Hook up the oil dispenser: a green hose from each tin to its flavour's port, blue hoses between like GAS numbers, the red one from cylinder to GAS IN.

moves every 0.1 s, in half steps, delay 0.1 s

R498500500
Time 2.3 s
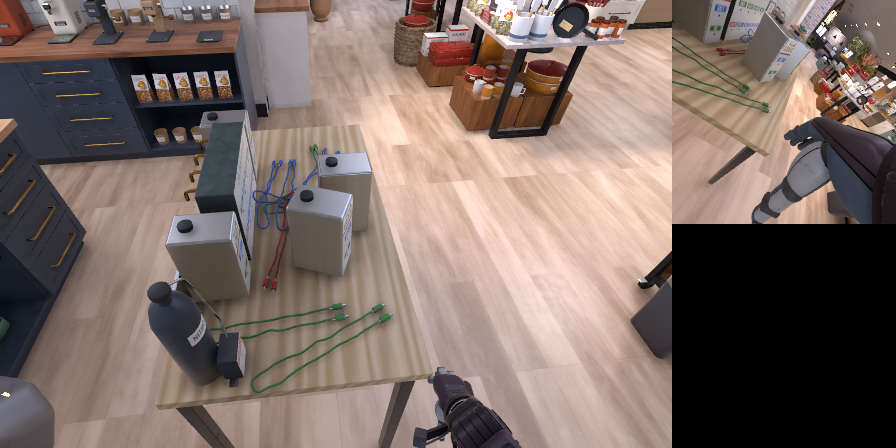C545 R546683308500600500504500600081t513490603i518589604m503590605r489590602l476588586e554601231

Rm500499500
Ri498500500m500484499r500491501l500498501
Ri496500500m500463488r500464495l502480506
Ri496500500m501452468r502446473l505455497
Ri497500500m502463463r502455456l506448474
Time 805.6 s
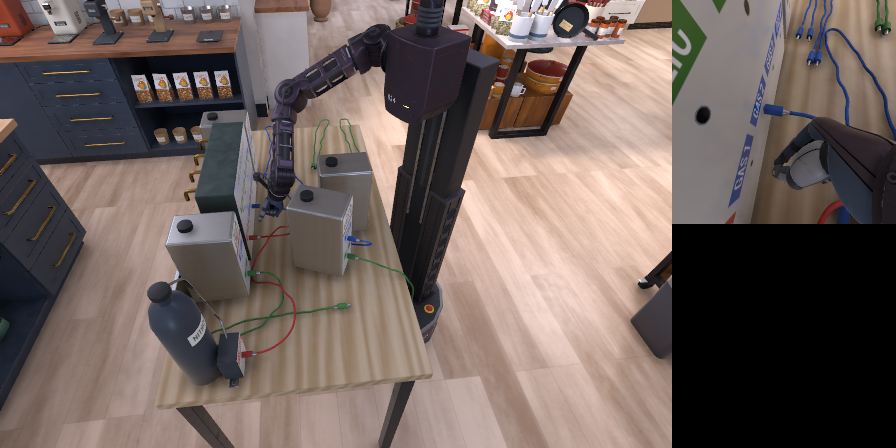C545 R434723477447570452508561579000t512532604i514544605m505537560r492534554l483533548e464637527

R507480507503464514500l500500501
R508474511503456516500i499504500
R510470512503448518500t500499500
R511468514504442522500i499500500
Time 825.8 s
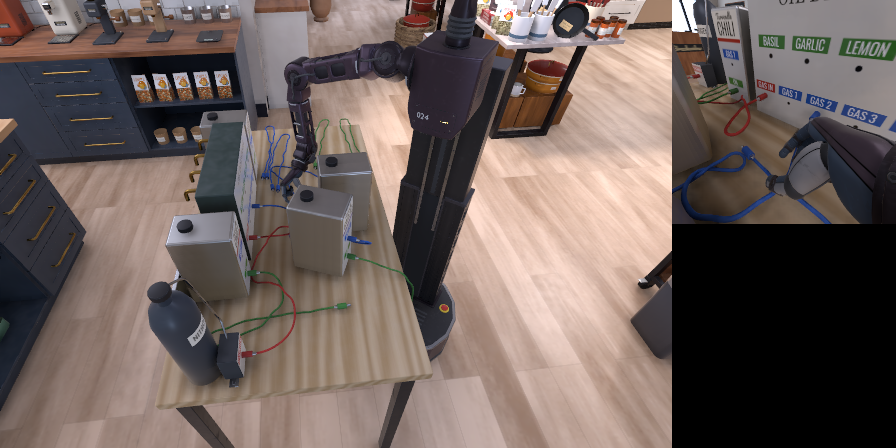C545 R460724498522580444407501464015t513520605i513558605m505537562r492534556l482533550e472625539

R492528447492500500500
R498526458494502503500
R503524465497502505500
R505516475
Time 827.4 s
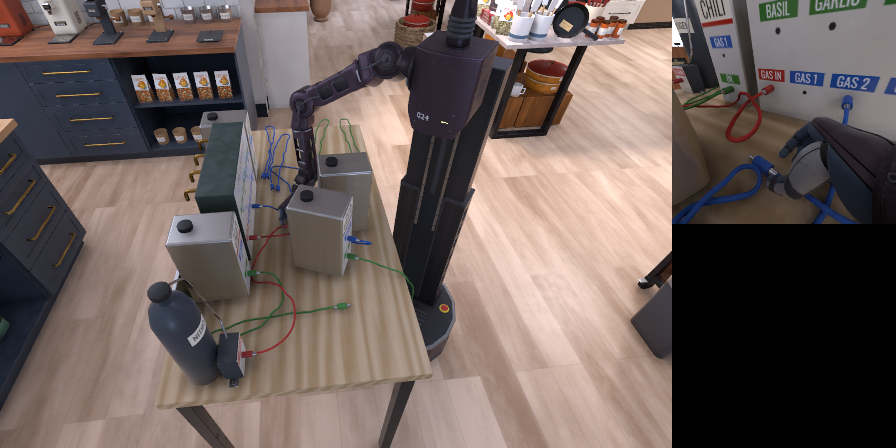C545 R457738482513575435403497477015t513519605i513558605m505537562r492534556l482532550e475642528

R502512491
R501506484
R502502477
R501502473t498500500
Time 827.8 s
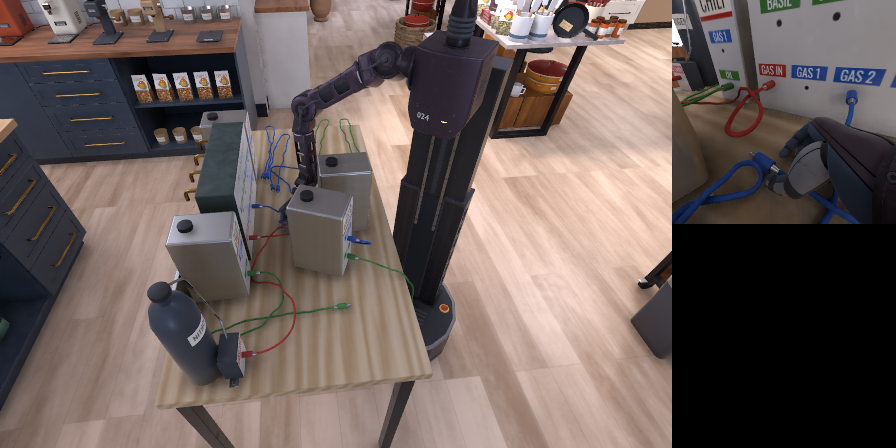C545 R457740480513575435403497477015t514520605i513558605m505537562r492534556l483533550e476645526

R501502475
R499502482
R491502487t497501500
R484502491
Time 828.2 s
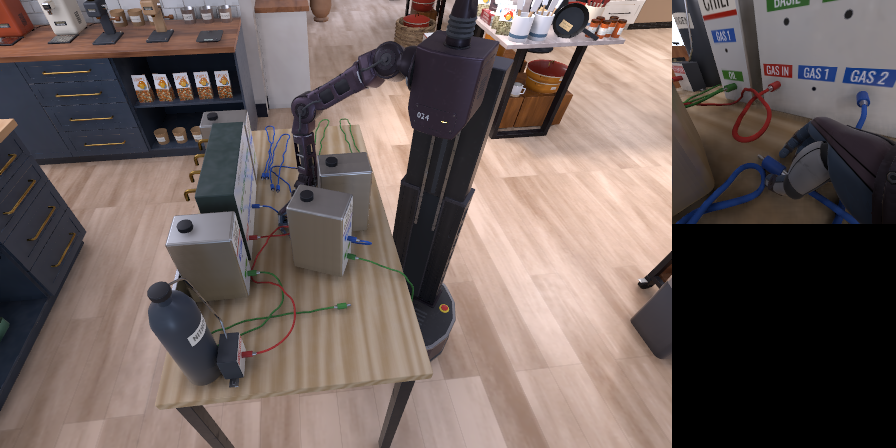C545 R457740477513575435403497477015t514519605i513558605m505537562r492534556l483533550e476645524

R480502494
R480500494t496503499
R487500494500500502500t495503499
Rt495504499
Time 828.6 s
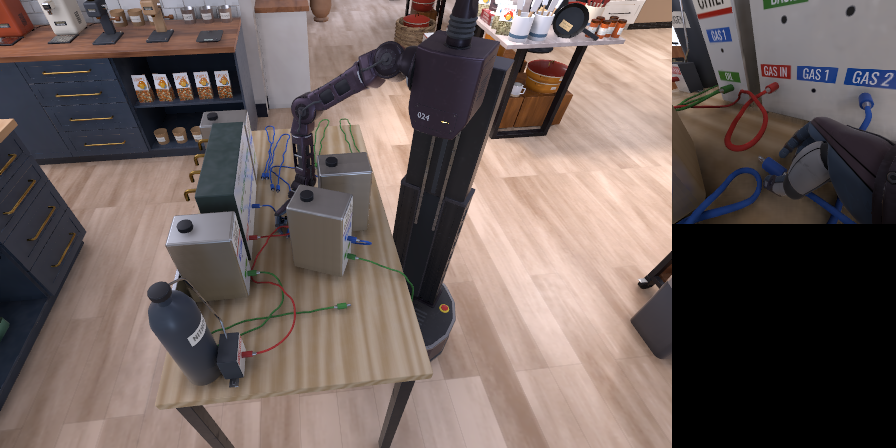C545 R454740476513575435403498477016t514519605i513558605m505537562r492534556l483533550e476645523

hold
Rt495504499
Rt494504499
R498502498
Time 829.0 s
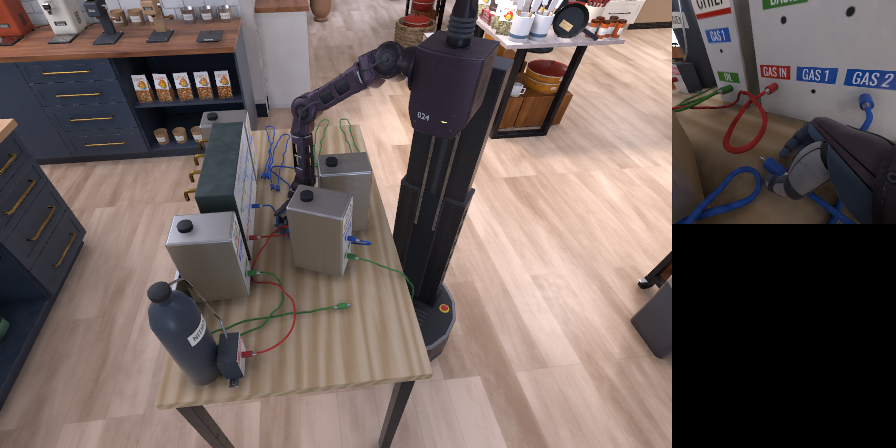C545 R454740476513575435403497477016t514519604i513558605m505537562r492534556l483533550e476645523

hold
Rt494504499
hold
R500504500502500502500
R502506502t493504499
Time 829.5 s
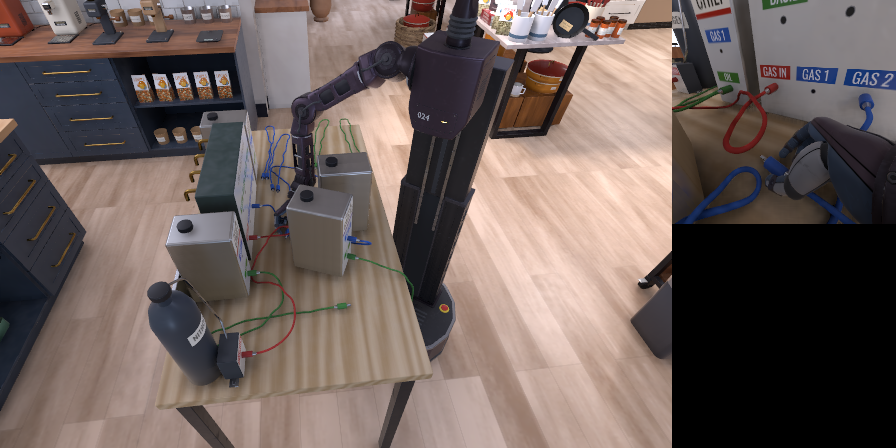C545 R453740476513575435403497477015t514520604i513558605m505537562r492534556l483533550e476645523

R504506501502500502500l499500500
R504508501
hold
R500506500t491501500l500499500
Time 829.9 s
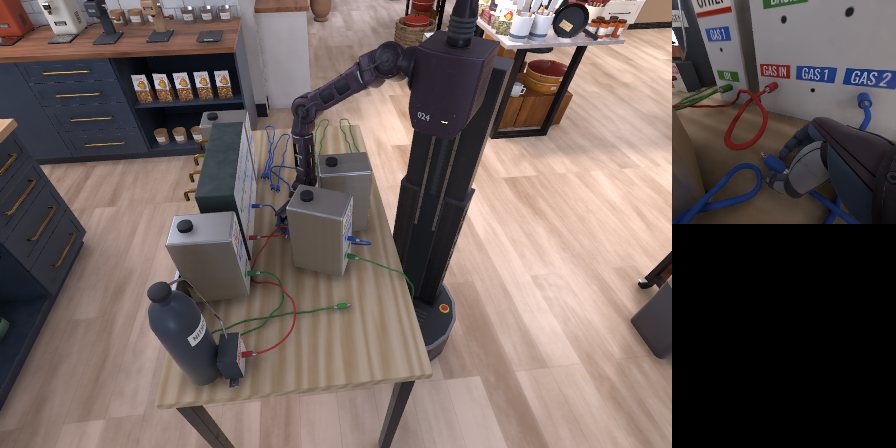C545 R454740476512575435402497478012t515523604i513558605m505537562r492534556l482533550e476645524

Rt490500500i499500501
Rt489499500
Rt492504500i499497500
Rt496504500i500495500l500501500
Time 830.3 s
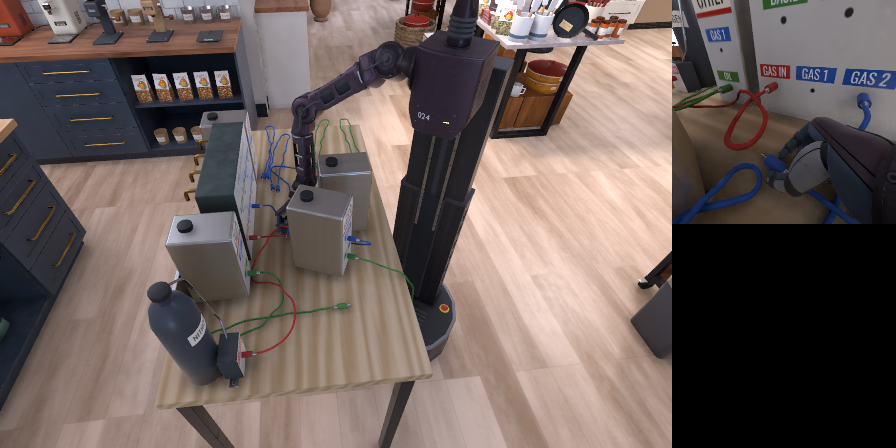C545 R454740476512575435402497478012t515523605i513558606m505537562r492534556l482532550e476645524

R500508498502500500500t497505500i500494500
R500508498t497506500
Rt497507499i500493499
Rt497507499i500492499
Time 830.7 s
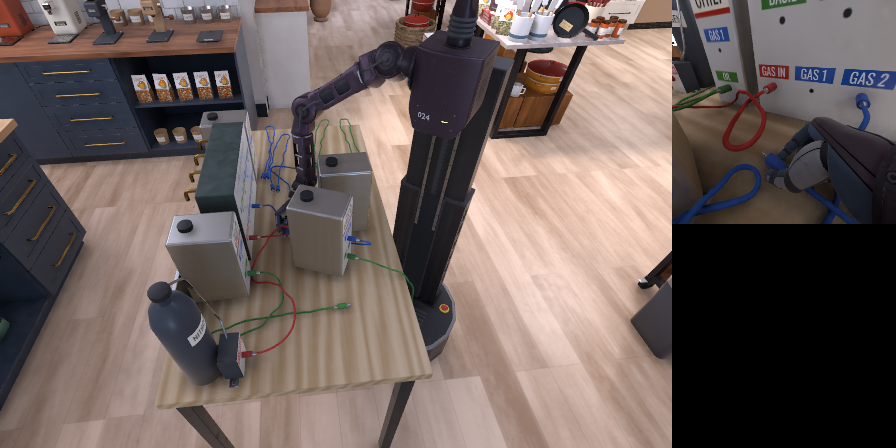C545 R454740476512575435402497479008t516525605i513555606m505537562r492534556l482533550e476645524

Rt497508499
Rt498512496i501488496m500500499r500500499
Rt500524490i504476490m500500497r500500497l501500498
Rt502533483i507466482
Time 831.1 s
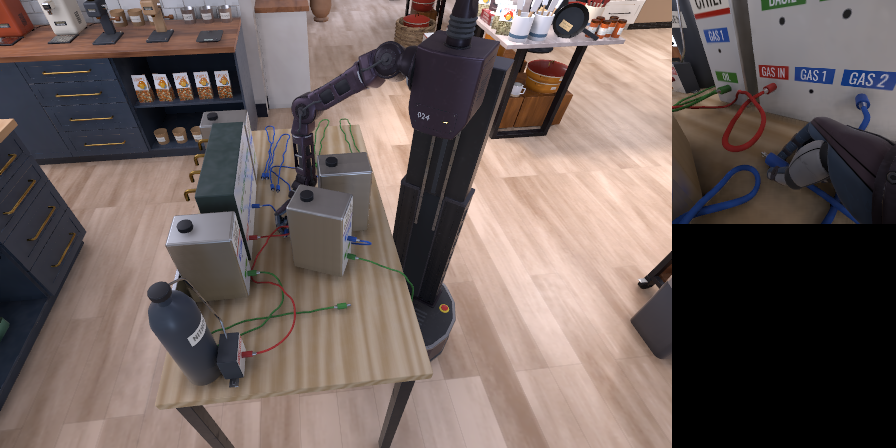C545 R454740476511575435402496479004t515529605i513554606m505537562r492534555l482533550e476645524

Rm500500497
R506502499m500500497r500500498l500500498e497496493
R506492499i506467483r500500498
R504476497m500500497r500500498l500500498
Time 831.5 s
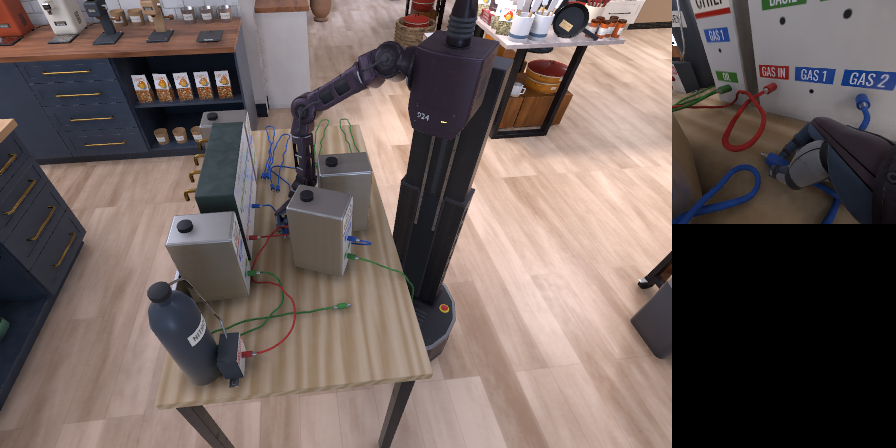C545 R454740476511576436402497479002t515531604i513553606m505537558r492534553l482533547e476645523

R502458498
R502450498m500500497r500500498l501501498
R502454500
R500470498
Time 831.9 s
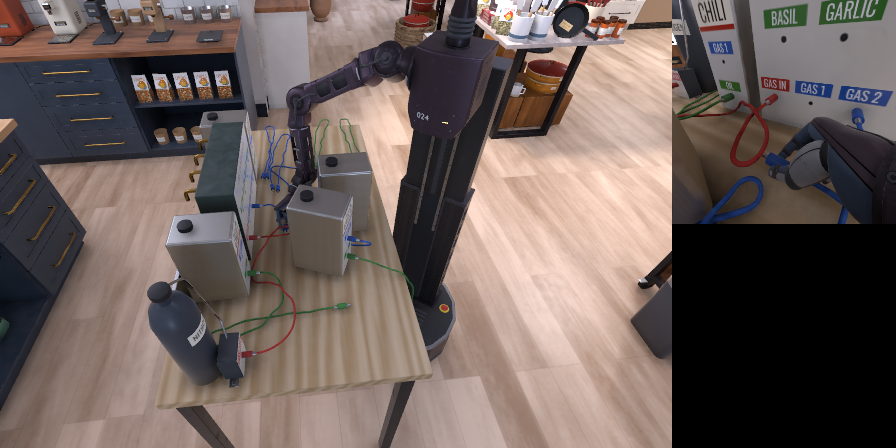C545 R454732476512576436402497479002t515531604i513553606m506537555r492534550l482534545e473639526

Rm500501498r500501498l500500498
R502498498t501525489i505473488
Rt500516494i503481493r500501498
Rt500515495i503482494l500501499
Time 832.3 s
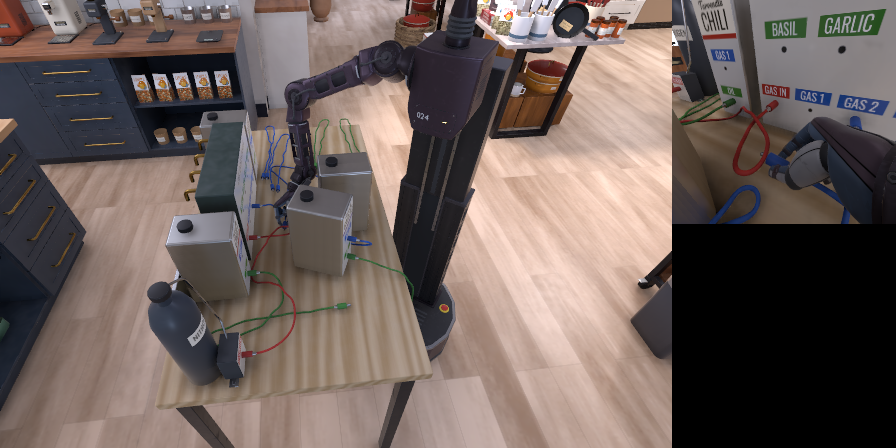C545 R454730476512576436402497478002t515530605i513553606m506538553r492534548l482534543e472636528

Rr499501499
Rt500516494
hold
hold
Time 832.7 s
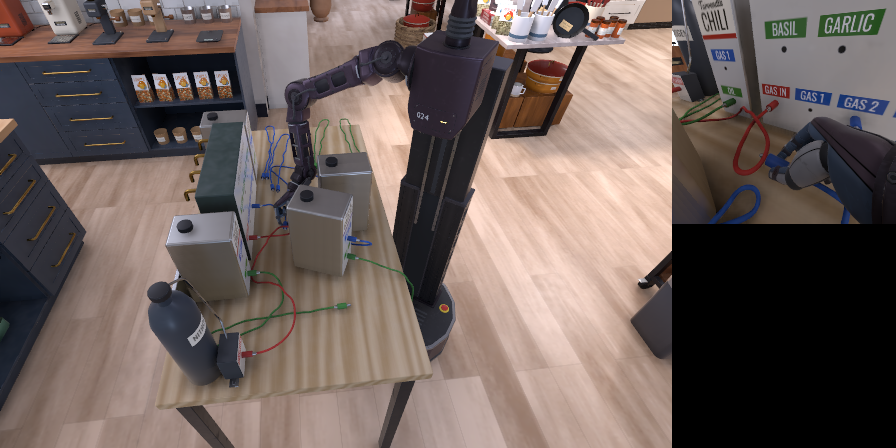C545 R454730476512576436402497478003t514529605i514552606m506538553r491535547l482535543e472636528

hold
hold
hold
Rt503517494r500501499
R500498500
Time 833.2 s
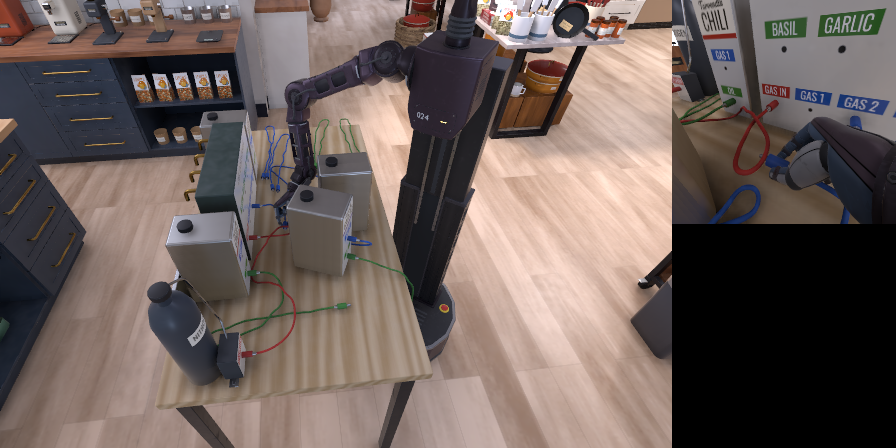C545 R454730476512576436402497478003t513530605i514553606m506538553r491535547l482535543e472636528

R499496504501502496500
R495494507502506489500
R493494507503512483500
R491494506504520479500
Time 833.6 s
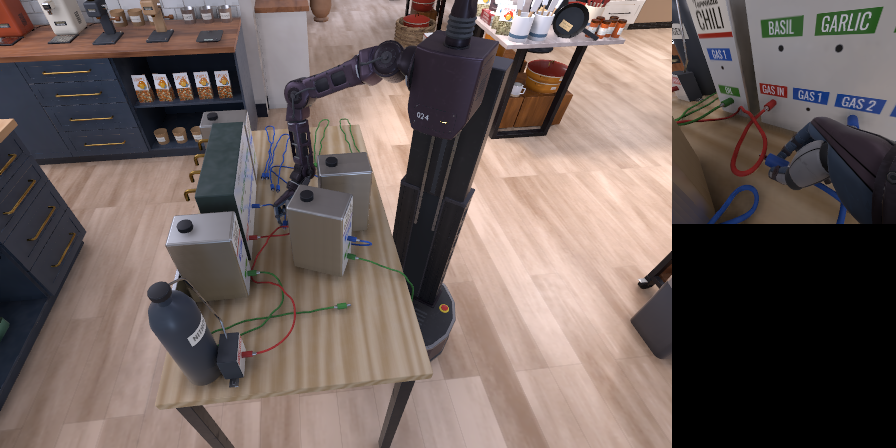C545 R453730477514576436402501480003t514529605i514553606m506538553r491536547l482535542e472634529

R489492506503528475500
R489490506502534469500
R487490505501542463500
R484490503501548461500t503519493
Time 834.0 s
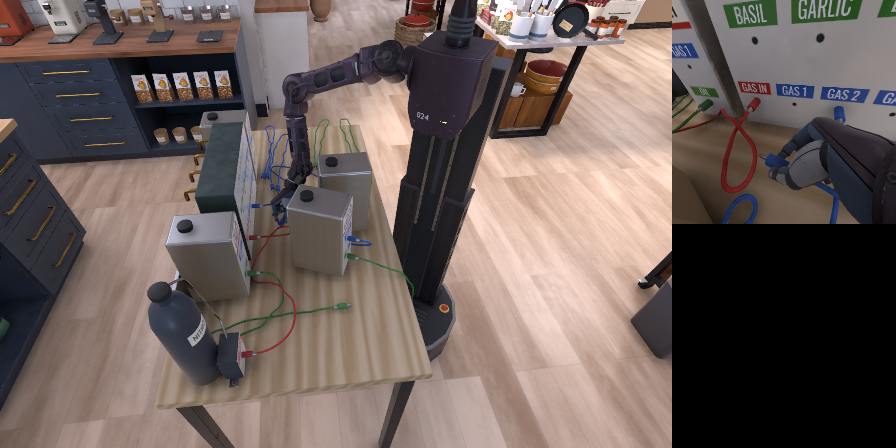C545 R451728478515574435402519498003t514529605i514553606m506538553r491536547l482535542e470631530

R486490501499554462500t503522491i503478491
R487492498497560462500t504524489i504476489
R489494496493562465500t504527487i504473487
R489494496492564469500t505529485i505470485
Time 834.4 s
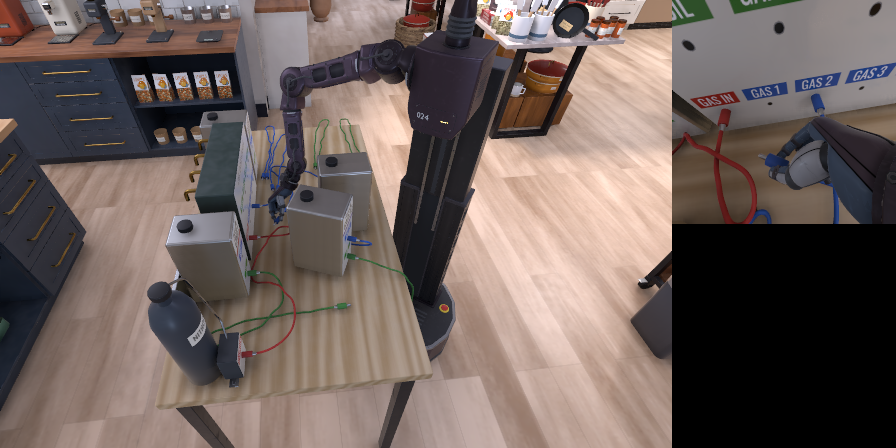C545 R448726479509570429416544532003t514530605i514553606m506538553r491536547l482535542e469626530

R489494496491566475500t504531483i507468483
R489494494490566480500t502531484
R488496492491564483500t500524489i505473488
R486496490493562487500t499516494i503481493
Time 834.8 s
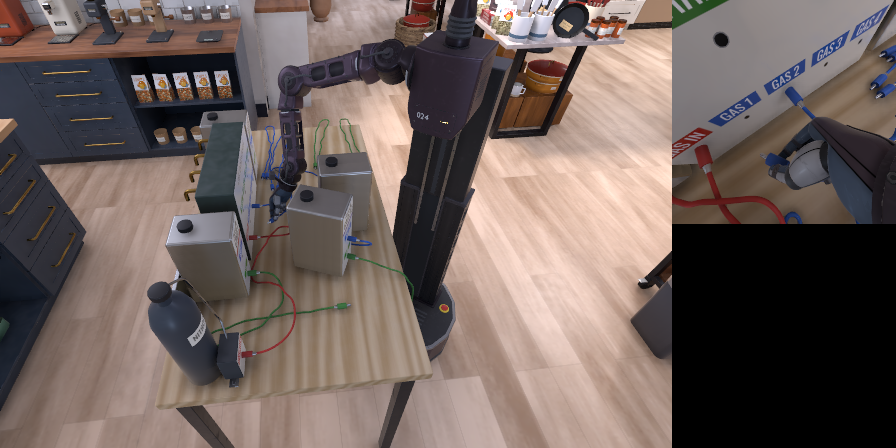C545 R444725478488565425448561560002t515531604i513553606m506538553r491536547l482535542e468625528

R484496491497556493500t500515495i503482494
R482496491497548496500
R484498491498538498500t501516494
R484498493498528498500
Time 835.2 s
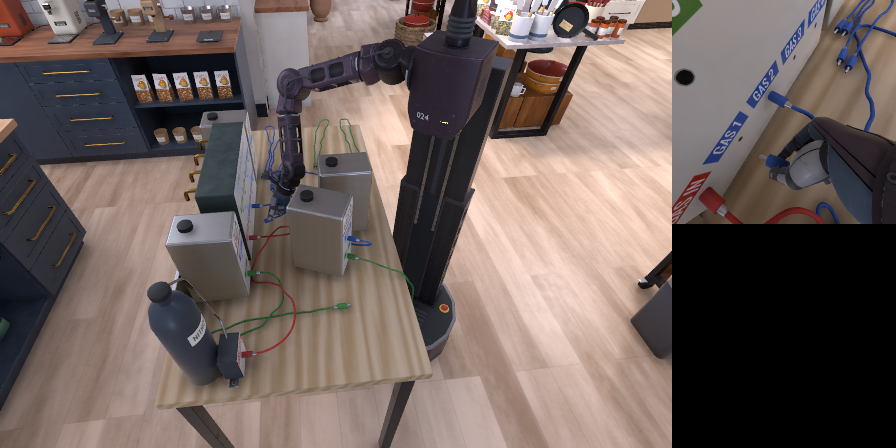C545 R440724476464563432479566572003t513529605i513552606m506538553r491536547l482535542e467627524

R487498494500520498500
R487498496500512500500
R491500498
R495500497
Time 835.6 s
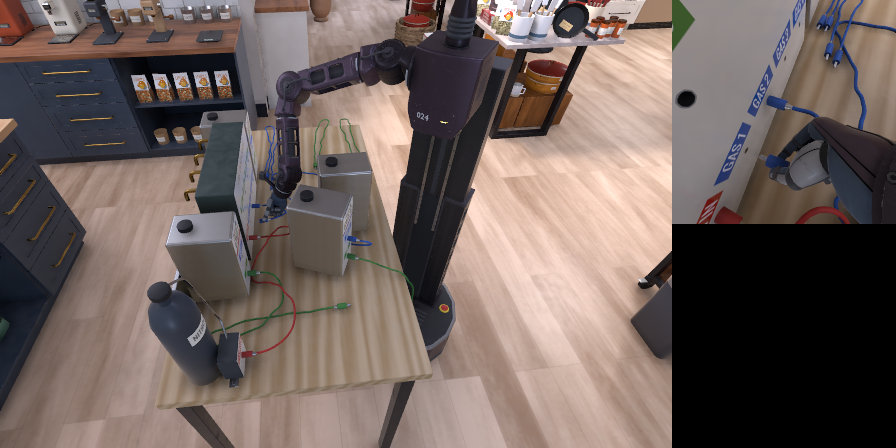C545 R436724476454563437491567574003t513529605i513552606m506538553r491536547l482535542e467628522

hold
R500498500
R502498500
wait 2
R498500498499502506500
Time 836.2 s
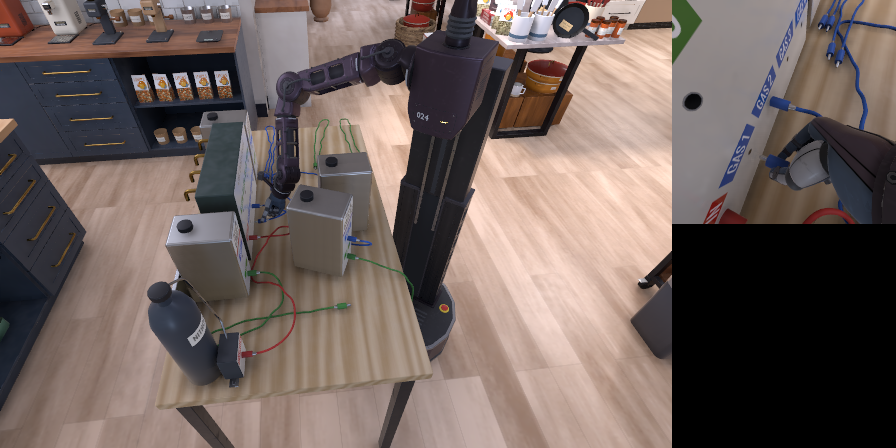C545 R435724476454563437491567574003t513529605i513552606m506538553r491536547l482535542e467628521

R494500499499502515500
R494502499498502521500
R494500499498502521500
R496500499499502515500
